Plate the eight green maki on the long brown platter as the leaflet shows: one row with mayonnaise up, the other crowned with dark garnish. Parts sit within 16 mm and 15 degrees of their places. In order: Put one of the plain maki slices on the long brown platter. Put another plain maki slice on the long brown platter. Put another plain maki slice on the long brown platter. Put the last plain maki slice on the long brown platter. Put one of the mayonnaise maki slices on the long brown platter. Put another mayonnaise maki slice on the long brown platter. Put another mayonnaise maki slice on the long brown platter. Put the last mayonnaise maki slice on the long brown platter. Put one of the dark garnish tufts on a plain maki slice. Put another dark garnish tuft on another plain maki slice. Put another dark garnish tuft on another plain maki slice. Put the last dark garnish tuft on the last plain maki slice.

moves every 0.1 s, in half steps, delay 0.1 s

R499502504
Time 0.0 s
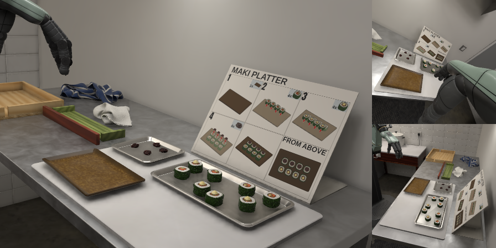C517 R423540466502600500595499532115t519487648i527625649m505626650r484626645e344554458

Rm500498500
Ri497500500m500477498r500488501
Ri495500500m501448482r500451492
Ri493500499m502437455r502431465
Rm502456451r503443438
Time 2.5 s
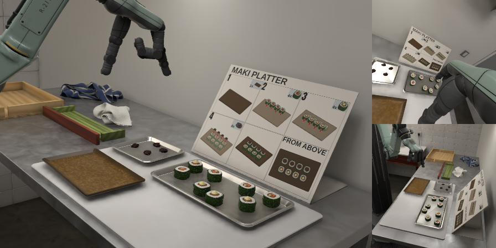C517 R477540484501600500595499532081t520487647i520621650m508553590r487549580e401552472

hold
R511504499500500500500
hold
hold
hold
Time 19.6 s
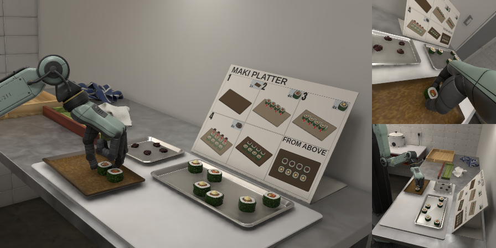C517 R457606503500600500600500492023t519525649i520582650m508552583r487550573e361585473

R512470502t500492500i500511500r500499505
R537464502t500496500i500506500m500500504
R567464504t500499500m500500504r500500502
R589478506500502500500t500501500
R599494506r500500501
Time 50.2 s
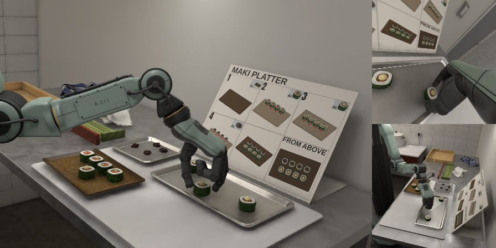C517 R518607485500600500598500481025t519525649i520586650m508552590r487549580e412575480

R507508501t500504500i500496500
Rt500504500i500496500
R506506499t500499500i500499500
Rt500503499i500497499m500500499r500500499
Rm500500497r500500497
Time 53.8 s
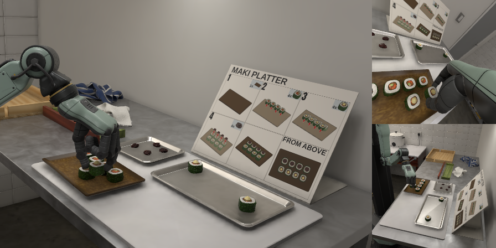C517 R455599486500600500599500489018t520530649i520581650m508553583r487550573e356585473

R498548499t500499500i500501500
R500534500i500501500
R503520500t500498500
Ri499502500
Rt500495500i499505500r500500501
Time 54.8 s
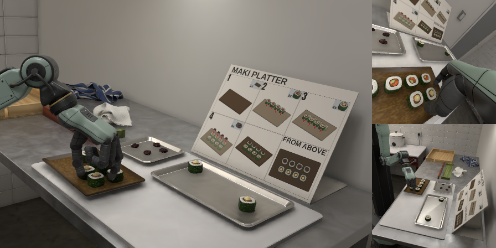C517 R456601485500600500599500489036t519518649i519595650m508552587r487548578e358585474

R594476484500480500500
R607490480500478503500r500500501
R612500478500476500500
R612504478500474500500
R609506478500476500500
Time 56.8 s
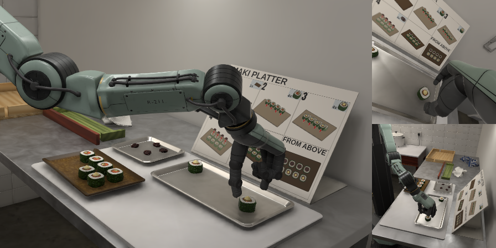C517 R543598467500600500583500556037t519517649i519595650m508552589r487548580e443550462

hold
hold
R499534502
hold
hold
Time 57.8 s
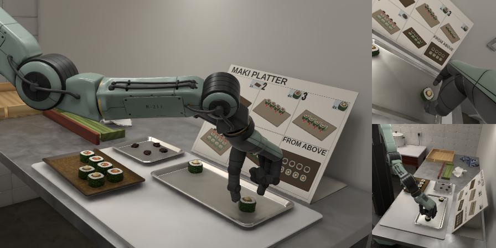C517 R543604469500600500583500556031t519521649i519590650m508552589r487548580e443550464

R495568503502500510500t500504500i501494500
R493560502t500504500i501493500
R493552502t500504500i501493500
Rt500504500i500494500
Rt500504500i500494500
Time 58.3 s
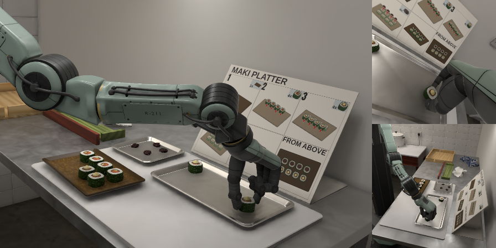C517 R543607469500600500583500556021t519527649i520580651m508552589r487548580e443550464

Rt500501500i500498500
Rt500504499i501495498m500500499r500500498
Rm500500497r500500497
Rt501506499i501494499m500500496r500500496
Rm500500496r500500497
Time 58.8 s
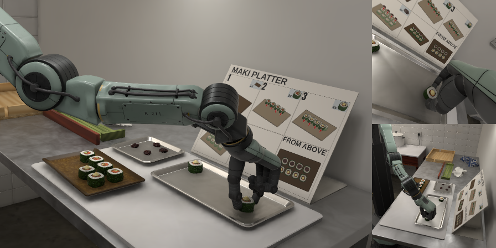C517 R543607470500600500583500556019t519528649i521578650m508552586r487548577e443551464

Rm500500497r500501497
Rm500500498
R496542502
R496540502
hold
hold
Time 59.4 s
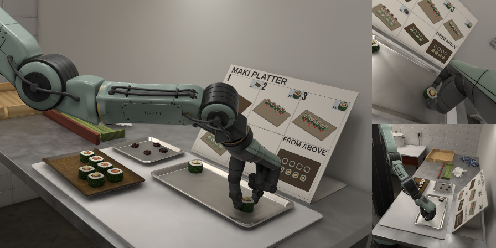C517 R543607470500600500583500556017t520528649i521577650m509553583r487549574e443550464

hold
R497510500
R495478503502500507500
R470464511500494503500
R438462522499486502500
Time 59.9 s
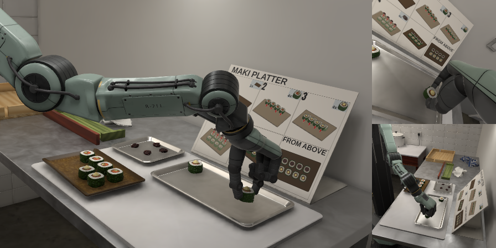C517 R540599471500600500582500557017t520529649i521577650m509553583r487549574e440554464

R417472528500482500500
R409486531502482501500
R405502533502482504500
R406506532500480503500
R405506530500480503500
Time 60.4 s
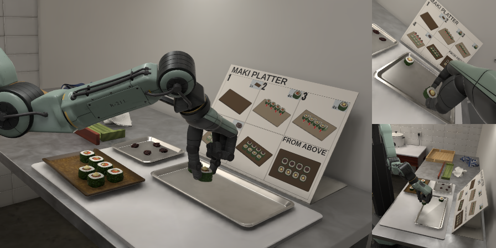C517 R513594479501600499571500570017t520529649i521577650m509552583r487549574e421569468

R404504532502482504500
R404504532502482504500
R404504532500480503500
R406504532500480503500
R405504533502480504500
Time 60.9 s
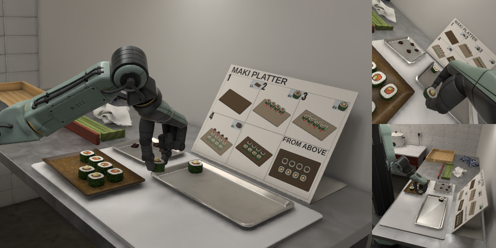C517 R486594488501600499558500582017t520529648i521577650m509552583r487549574e402579472

R404504532502482504500
R404504532500482503500
R404504532500480503500
R404504532500480503500
R406506532500482503500
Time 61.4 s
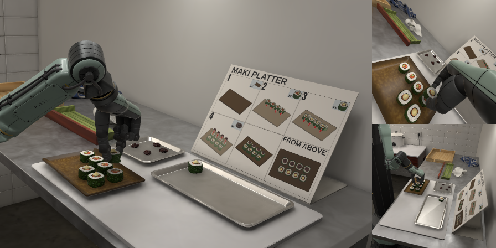C517 R458594498501600499543500590017t520529648i521577650m509552583r487549574e383584474

R409510531502482504500
R426518524503484503500
R448524519502488501500
R474518510
hold
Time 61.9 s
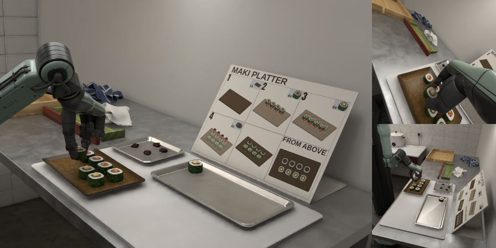C517 R440598504501600499532500595016t520529648i521577650m509552583r487549574e367585475

hold
hold
hold
R503506500
R503508500
hold
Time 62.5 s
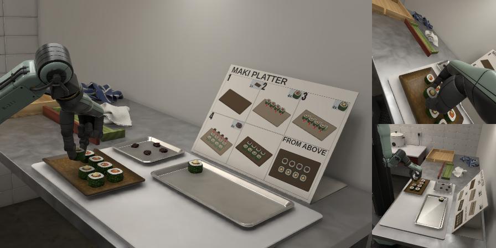C517 R440598504500600500532500595016t520529648i521577650m509552583r487549574e367585475

hold
hold
R506530499t500502500i500498500
R506550499t500501500i500499500
R504542498t500499500i500501500
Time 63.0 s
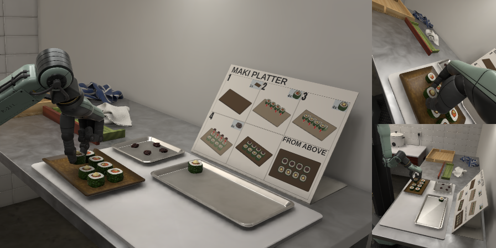C517 R440603504500600500532500595017t520529649i521577651m509552583r487549574e365585475

R504524498
R503514500t500499500i500501500
Rt500499500i500501500
R503504500t500495500i499505500
R504498498t500492500i499511499m500500503r500499503
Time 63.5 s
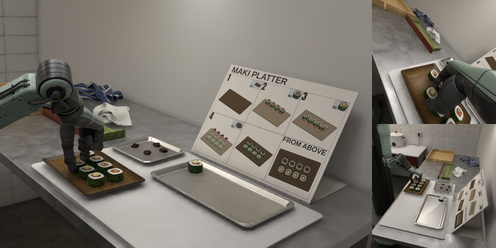C517 R440606504500600500532500595021t519526649i521580651m509552583r487549574e363585475

R507482501t500490500i499513499r500499504
R516466503t500491500i499511500r500500504
R546462507502504501500t500496500m499500504r500500503
R579468514502508501500i500502500
R600484517499510502500t500502500
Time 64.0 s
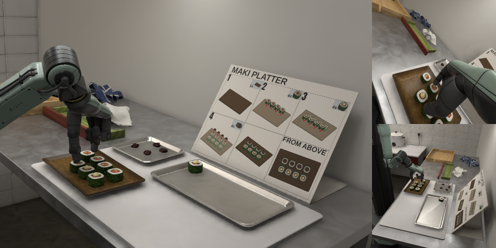C517 R449597505500600500534500594039t519516649i519595650m508552589r487548579e376585475

R610496518499512502500
R610502518500514500500
R610504521501514498500
R611506519501514498500
R611506519501514498500
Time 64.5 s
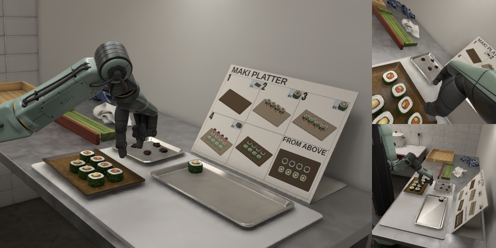C517 R478596510498600500545501589037t519517649i520594650m508552589r487548579e400580478

R611506519501514496500
R611506519501514496500
R611506519500514497500
R608510519500512497500
R591518515501510496500
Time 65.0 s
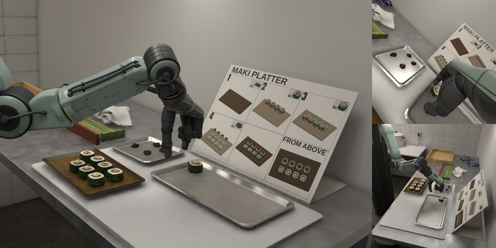C517 R507596515498600499556502583037t519517649i520594650m508552589r487548579e421569481

R568522512503508497500
R539520506501506498500
hold
hold
hold
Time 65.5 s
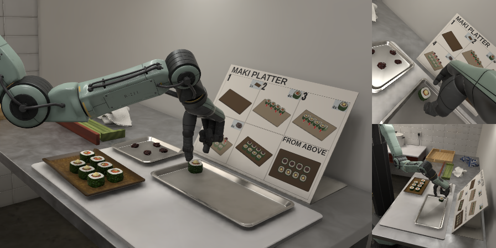C517 R515598516499600500559500581037t519517649i520594650m508552589r487548579e426566482

hold
hold
R512504502
hold
R512504502
hold
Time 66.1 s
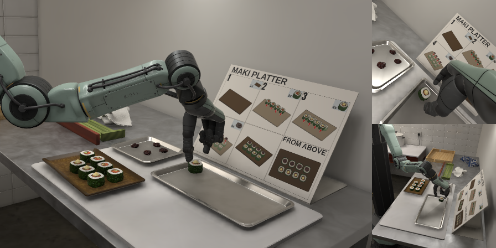C517 R515598516500600500559500581037t519517649i520594650m508552589r487548579e426566482

hold
hold
R504520508t500503500i500497500
R502536517t500505500i500495500
R503544515i500495500
R506540508t500504500i500495500
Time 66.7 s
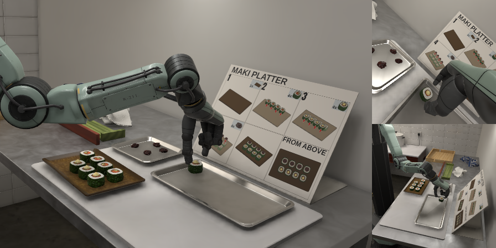C517 R515603518500600500559500581032t519521649i520591650m508552589r487548579e424567483

R506532502t500504500i500495500
R507522501t500504500i500495500
R507514501t500504500i500495500
Rt500504500i500495500
Rt500504500i500495500
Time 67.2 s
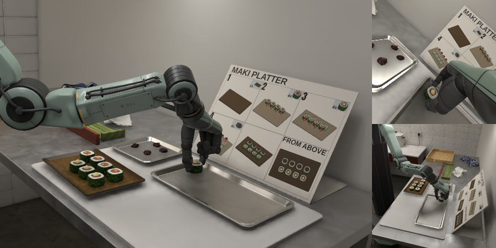C517 R515607519500600500559500581023t519527649i520584650m508552589r487548579e424568483

Rt500505500i500495500
Rt500500499i500498500
Rt500503499i500496499m500500499r500500499
Rm500500497r500500497
Rt500505500m500500496r500500496
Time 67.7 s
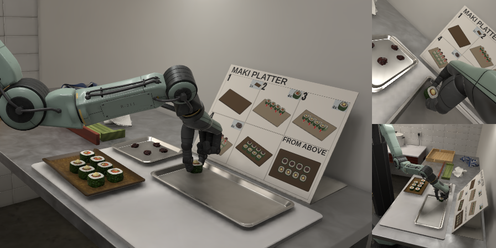C517 R515607519500600500559500581019t519529648i520581650m508552589r487548579e424568483

R507502501m500500496
R507480501m500500497r500501497
R500458500i501497499m500500497
R470450499500494500500
R437460495500490500500
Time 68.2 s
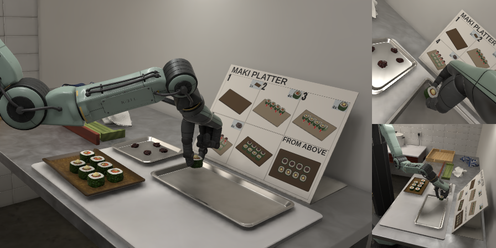C517 R513600518500600500559500581017t519530649i521581650m508552583r487549574e422569482

R415476492500488503500
R405492492500486503500
R404502491500486503500
R404506491500486503500
R403506492500486503500
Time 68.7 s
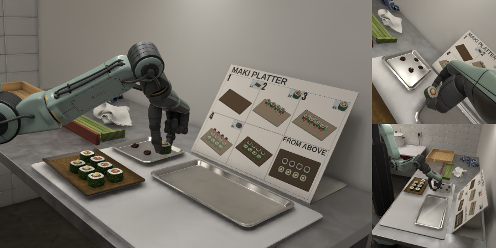C517 R487595516501600500549499587017t519530649i521580650m508552582r487549574e404578480

R401504491500486503500
R401504491499486504500
R403504492499486504500
R403506492500486503500
R401506491500486503500t502503499i500497500
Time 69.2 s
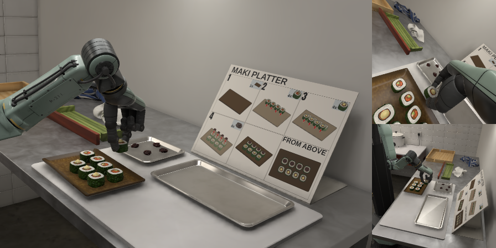C517 R459595514501600500537500593017t519530649i521580650m508552582r487549574e383584477

R403508492500486503500
R408512492500486503500
R428520493500488503500
R451526496500492503500
R477520499
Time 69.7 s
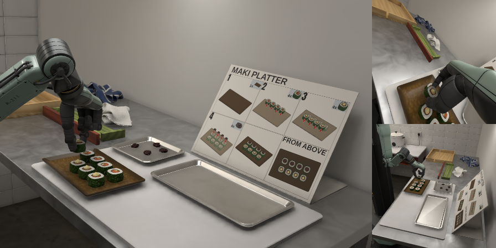C517 R435597512501600500526500596016t521531648i521580650m508552582r487549574e363585475

hold
hold
hold
hold
R501506498
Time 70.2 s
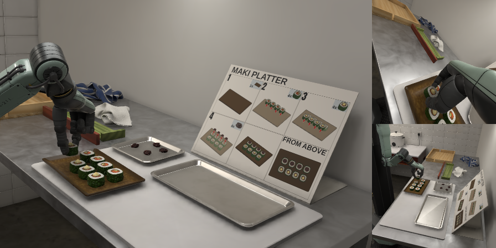C517 R433599512500600500525500597016t521531648i521580650m508552582r487549574e362585475

R498506499t499503499i500496499
hold
hold
hold
R504530498t500501500i500498500
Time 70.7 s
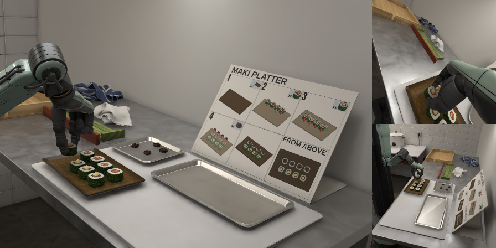C517 R432599512500600500525500597016t520531648i520580650m508552582r487549574e362585475

R505550497t501500500i500501500
R504542498t500499500
R503524500i500501500
R503514500t500499500i500501500
Rt500499500i500501500
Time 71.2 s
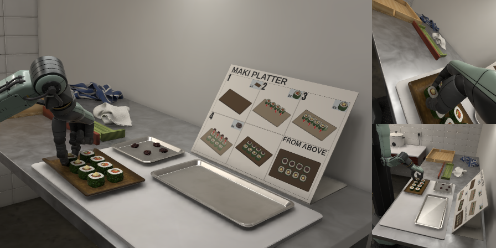C517 R432606512500600500525500597018t520529648i520581650m508552582r487549574e358585474

R503504500t500495500i499505500
R503500500t500490500i499509500m500500503r500499503
R503482500t500489500i499511500r500499504
R504462501t500493501r500499504
R504446501m500500504r500500503
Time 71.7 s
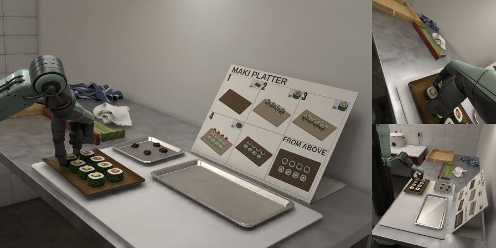C517 R432603512500600500525500597034t520519648i519592650m508552585r487548577e360585475

R503444500m500500504
R503466500
R503492500m500500502
hold
hold
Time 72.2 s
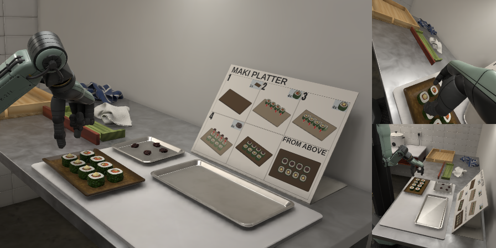C517 R432593512500600500525500597037t520517649i519594650m508552590r487548579e365585475

Ri500501500
Rt500497500i500505501
Rt500488501i500515501
Rt500479500i500520500
Rt500477499i500523498
Rt500482497i501516497
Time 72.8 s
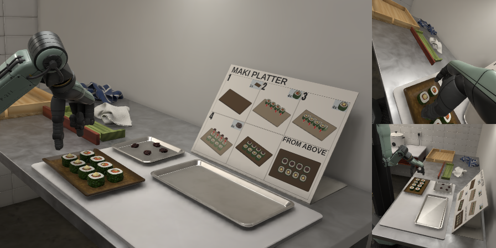C517 R432593512500600500525500597069t520497650i519617650m508552590r487548579e365585475

hold
Rt500496499
hold
hold
hold
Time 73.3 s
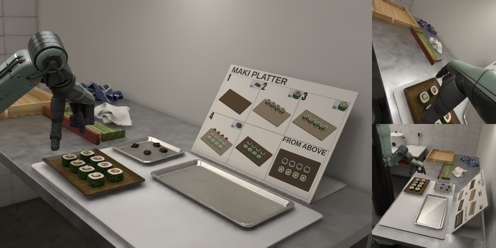C517 R432593512500600500525500597083t519487647i520625648m508552590r487548579e365585475

hold
R520508519500508500500t500501501i499492502
R539510540500520500500t500504501i499489502
R554514555500528500500t500507501i500487501
R560516562500532500500t500509501i500489500
R563516568500534500500t500511500i500490500
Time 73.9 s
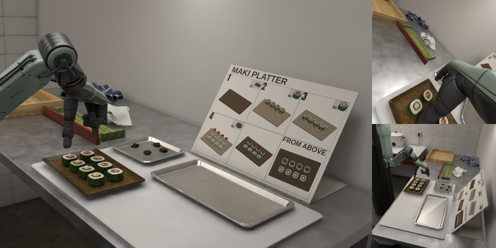C517 R442594523499600499543501590067t520495649i520610650m508552590r487548579e371585476

R563516568501534498500t500511500i500490497
R563516568503534497500t500511500i500490492
R564516571503534497500t500509499i501491486
R564520571501534498500t500509493i502491484
R562524569501534498500t501511485i502491489
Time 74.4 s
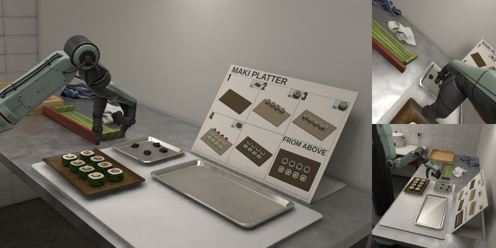C517 R459597541499600499570501572041t520512647i521592635m508552590r487548579e382584483

R560534565501534498500t502511482i501496495
R553544559501534498500t501509487i500497499
R535554539501528496500i500498500
R518554520501522496500
R508536506t500501500
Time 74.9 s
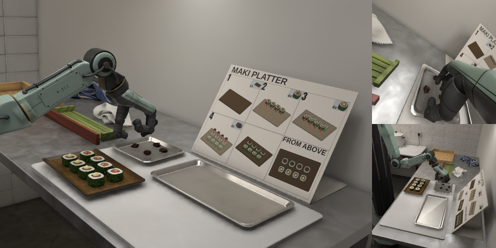C517 R470608553499600500587501550025t522525629i522586630m508552590r487548579e387582490

R503516503501504498500t501501500
hold
Rt500501500
Rt500501500
hold
R505506504
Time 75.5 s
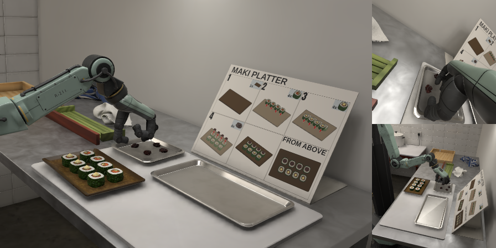C517 R470609553500600500588500548023t522527629i522585630m508552590r487548579e386582489

hold
hold
hold
R505518512t500503500i500497500
R506530521t500505500i501495500
R506530518i501495500
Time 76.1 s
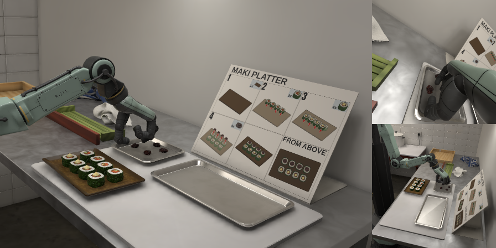C517 R470612555500600500588500548019t522529629i523583630m508552590r487548579e387582490

R505524509t500503500i501495500
R503516505i500495500
Rt500502500i500495500
R502510501t500503500i500496501
Rt500503500i501496501
